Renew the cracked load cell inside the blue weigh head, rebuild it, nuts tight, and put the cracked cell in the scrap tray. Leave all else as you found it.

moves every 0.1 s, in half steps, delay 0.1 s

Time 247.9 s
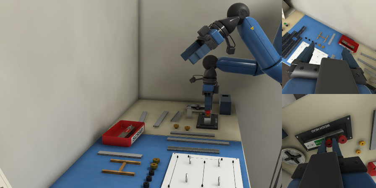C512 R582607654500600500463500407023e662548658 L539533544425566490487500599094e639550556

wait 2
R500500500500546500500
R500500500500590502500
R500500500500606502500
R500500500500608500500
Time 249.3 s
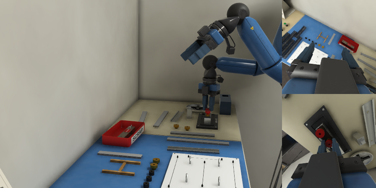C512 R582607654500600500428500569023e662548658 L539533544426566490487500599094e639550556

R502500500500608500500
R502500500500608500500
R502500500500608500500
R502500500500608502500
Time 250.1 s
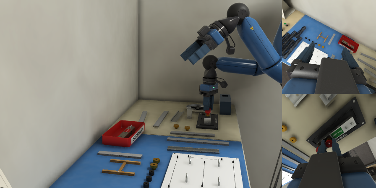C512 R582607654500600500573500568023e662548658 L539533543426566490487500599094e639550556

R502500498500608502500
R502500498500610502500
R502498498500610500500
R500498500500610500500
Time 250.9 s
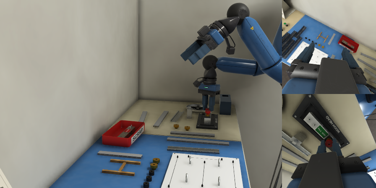C512 R582607654500600501567501426025e662548658 L539533543426566490487500599094e639550556

hold
hold
R500500498500528500500
R500500498500552500500
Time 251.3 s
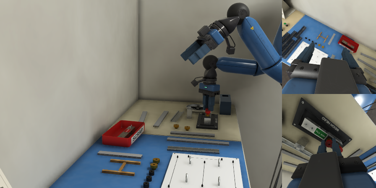C512 R582607654500600501558501418023e662548658 L539533544426566490487500599094e639550556

R502500500500542500500
hold
hold
hold
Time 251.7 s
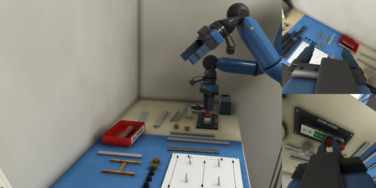C512 R582607654500600501537501407024e662548658 L539533544426566490487500599094e639550556

R502498500500504500510
R502498500500504500507
hold
hold
R500486500
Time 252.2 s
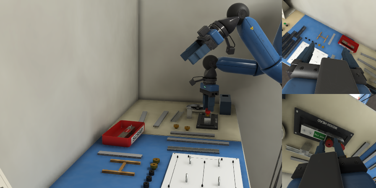C512 R582607654500600501535501407034e663548658 L539533544426566490487500599094e639550556

R500464500500500500500
R498446500500492500511
R495440503500478500500
R493452509500460500500
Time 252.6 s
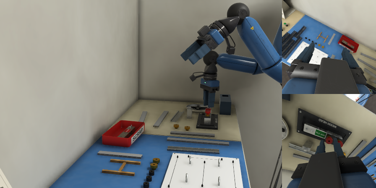C512 R583600654500600501537501407031e662548658 L539533544426566490487500599094e639550556

R490474513500438500500
R488490514500422500500
R486496516500414498500
R485500518500410498500
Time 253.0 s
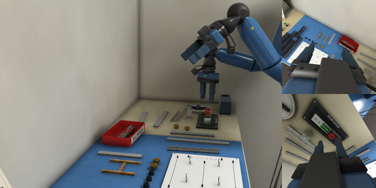C512 R580593656499600500573501432042e660548659 L539533543426566490487500599094e639550556

R485500520500408500500
R485498518500406500500
R485500518500406500500
R485500518500408500500
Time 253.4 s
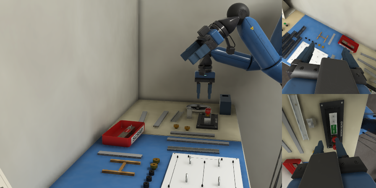C512 R577593660500600500600500494042e656546660 L539533544426566490487500599094e639550556

R485498518500408500500
R485498518500408500500
R485500518500408500500
R485500518502408500500
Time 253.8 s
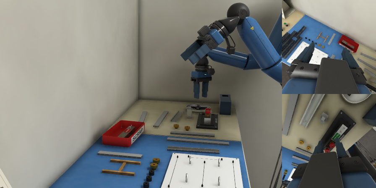C512 R574593664500600500585500553042e653545661 L539533544426566490487500599094e639550556

R485498518502408500500
R487500518500408500500
R487500518500408500500
R485498518500408500500
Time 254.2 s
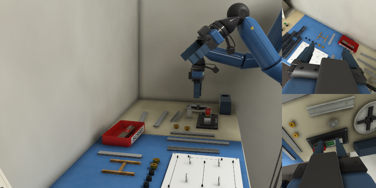C512 R571593668500600500523500597042e650544662 L539533543426566490487500599094e639550556

R485498518500408500500
R485500518500406500500
R485500518500408500500
R486500516500410500500
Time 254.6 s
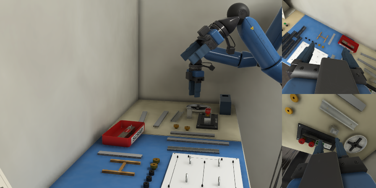C512 R567593672500600500454500589042e647542664 L539533544426566490487500599094e639550556

R486502516500410500500
R488512516500420500500
R492532513500436500500
R495544507500456502500
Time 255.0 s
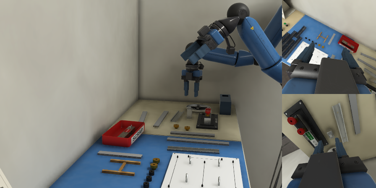C512 R564594676500600500412500548042e643541666 L539533544426566490487500599094e639550556

R495546503502478502500
R500536502502492500500
R500516500
hold
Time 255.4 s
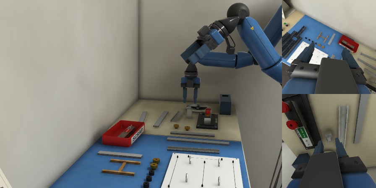C512 R563604677500600500402500522042e642540666 L539533544426566490487500599094e639550556

hold
hold
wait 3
R502522500
R502546500
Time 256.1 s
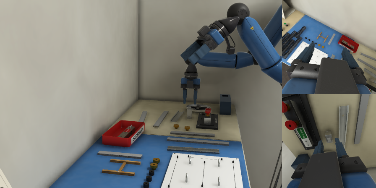C512 R563604677500600500403500522042e642540666 L539533544426566490487500599094e639550556

R500550500
R500538500
R500522500
hold
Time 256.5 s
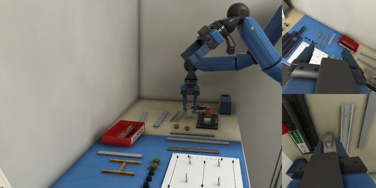C512 R563614677500600500403500522042e641539666 L539533544426566490487500599094e639550556

hold
R502498500498500500460
R502500500498500500460
R500500500500500500460
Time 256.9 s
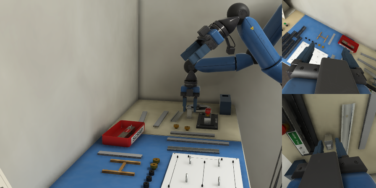C512 R563615677500600500403500522042e641539666 L539533544426566490487500599094e639550556

hold
hold
R500498500500500500470
hold
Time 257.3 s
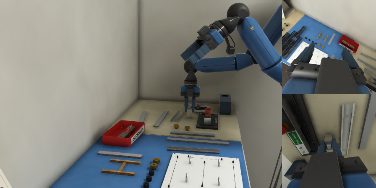C512 R563615677500600500403500522024e641539666 L539533544426566490487500599094e639550556

hold
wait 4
R500478500
R502456500
R504434501
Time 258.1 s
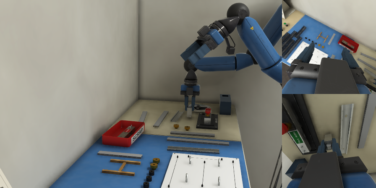C512 R563613677500600500403500522023e641539666 L539533544426566490487500599094e639550556

R510420499
R525422496
R546438492
R568464488
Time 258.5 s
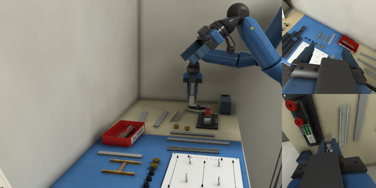C512 R567596677500600500403500522023e645542666 L539533544426566490487500599094e639550556

R583486486
R579508487
R562522489
R537532493
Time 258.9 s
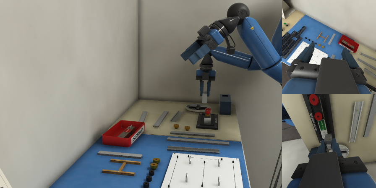C512 R583594674500600500403500522023e660548663 L539532544426566490487500599094e639550556

R516534498
R504522501
hold
hold
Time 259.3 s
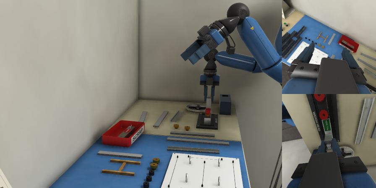C512 R587600674500600500403500522023e666549663 L539533544426566490487500599094e639550556

hold
hold
hold
hold
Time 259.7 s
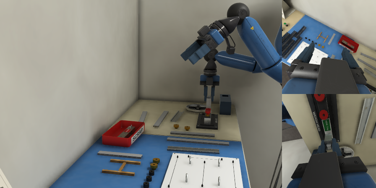C512 R587600674500600500403500522023e666549663 L539532544425566490487500599094e639550556

hold
hold
R500506498
R500512498500500502500
R500514498
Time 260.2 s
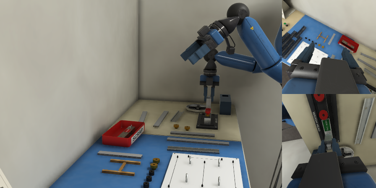C512 R587600674500600500403500522023e666549663 L539533544426566490487500599094e639550556

R500514500
R500514500
R500512500
R500506500
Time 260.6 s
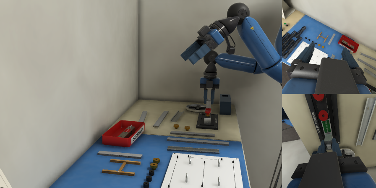C512 R587604673499600500403500522023e666549663 L539533544426566490487500599094e639550556

hold
hold
R500502500500500500515
hold
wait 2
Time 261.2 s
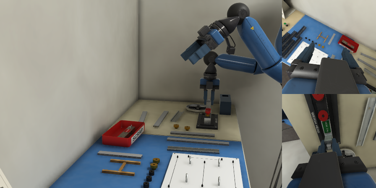C512 R587604673500600500403500522023e666549663 L539533543425566490487500599094e639550556

hold
hold
R503488505500500500540
R508470511500500500540
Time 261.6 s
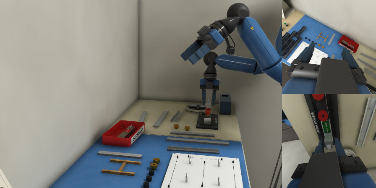C512 R587605673500600500403500522038e666549663 L539533544426566490487500599094e639550556

R520466527500500500528
R538478548
R553492568
R563498582
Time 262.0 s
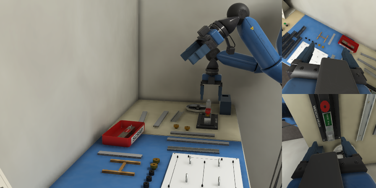C512 R591599679499600500403500522081e669550663 L539533543426566490487500599094e639550556

R568500587
R568502587
R567502584
R563500582
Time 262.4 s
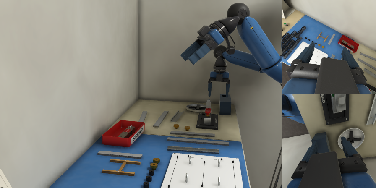C512 R605599698499600499403499522081e677551664 L539532544425566490487500599094e639550556

R554500572
R542500557
R527500534
R510500514
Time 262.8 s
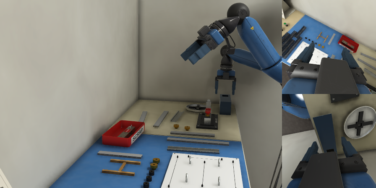C512 R616599712499600499403499522081e680551664 L539533543426566490487500599094e639550556

hold
hold
hold
hold
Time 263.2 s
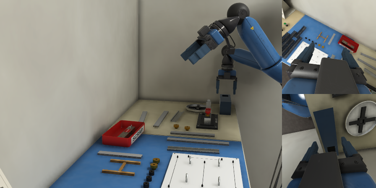C512 R619599715500600500403500522081e680551665 L539533544426566490487500599094e639550556

hold
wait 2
R500524500
R500550502
R500568502
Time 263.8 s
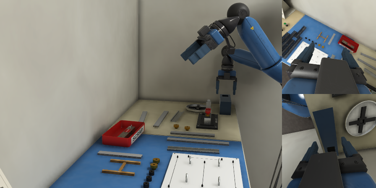C512 R618601715500600500403500522081e680551665 L539533544426566490487500599094e639550556

R500572500
R502562500
R502544500502498500500
R500522500
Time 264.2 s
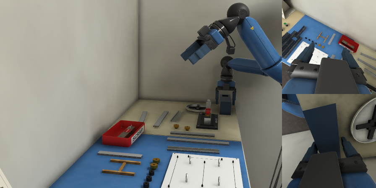C512 R619615715500600499403500522081e680551665 L539533544426566490487500599094e639550556

R500506498500500500500
hold
R500498500500500500460
R500500500500500500460
R500500500500500500460
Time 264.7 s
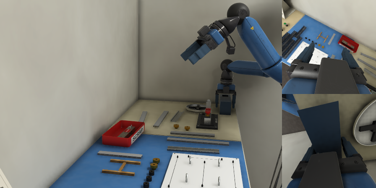C512 R619619715500600500402500522081e680551665 L539533543426566490487500599094e639550556

hold
R500498500500500500460
R500498500500500500490
R500498500500500500490
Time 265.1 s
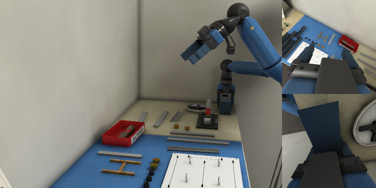C512 R619619715500600500402500522062e680551665 L539533544426566490487500599094e639550556

R500498500500500500490
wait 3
R500500500
hold
hold
R500474500
R500446500
R498420498
R495402491
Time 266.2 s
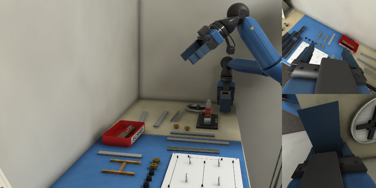C512 R618613715500600500402500522062e680551664 L539533544426566490487500599094e639550556

R486398474
R474408456
R459432435
R449456418
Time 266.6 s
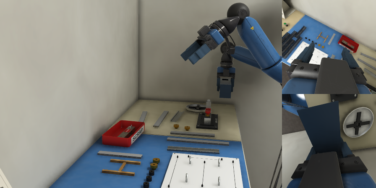C512 R615593710500600500402500522062e679551664 L539532544425566490487500599094e639550556

R444476409
R441492407
R441500405
R441500405
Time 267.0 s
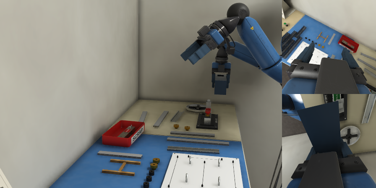C512 R604586691500600501402500522062e675551664 L539533544426566490487500599094e639550556

R441500405
R441500407
R446504413
R454508427
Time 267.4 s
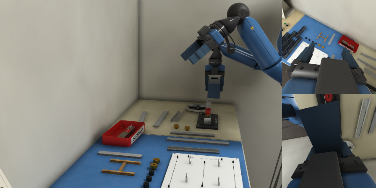C512 R591586671500600501402500522062e667549662 L539533544426566490487500599094e639550556

R469522451
R485532476
R497522492
R500506498
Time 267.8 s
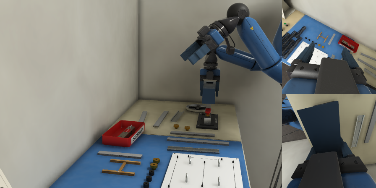C512 R584591659500600500402500522062e662548660 L539533543426566490487500599094e639550556

hold
hold
hold
hold
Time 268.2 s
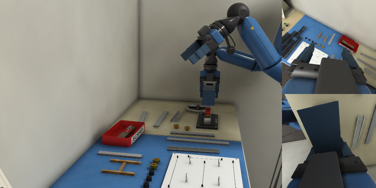C512 R584592659500600500402500522062e662548660 L539532544426566490487500599094e639550556

hold
hold
R500516502
R500534502
R500550502
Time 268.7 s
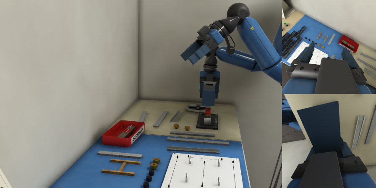C512 R584593659500600500402500522062e662548660 L539533544426566490487500599094e639550556

R500562500
R500568500
R500564500
R500548500
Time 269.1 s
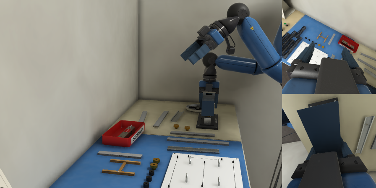C512 R584607660500600500402500522062e663549660 L539533544426566490487500599094e639550556

R500532500
R500522500
R500518500
hold
